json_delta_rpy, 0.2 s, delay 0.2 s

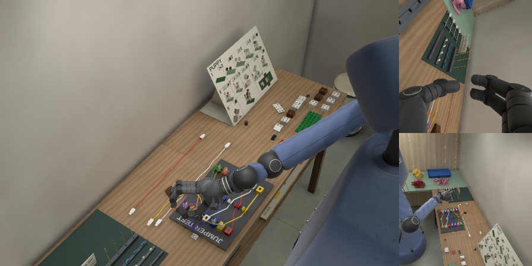R 640 14 175, 57 71 -41, 44 15 89, 19, tips 0 -21 158, 15 20 160, -15 20 160. Base. Camera -80 654 1445, 49 -52 -69, -73 -68 -1

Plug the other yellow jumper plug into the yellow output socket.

{"arm": {"position": {"x": 17.4, "y": 1.1, "z": -15.3}, "rotation": {"roll": -12.0, "pitch": -1.3, "yaw": 8.4}}}
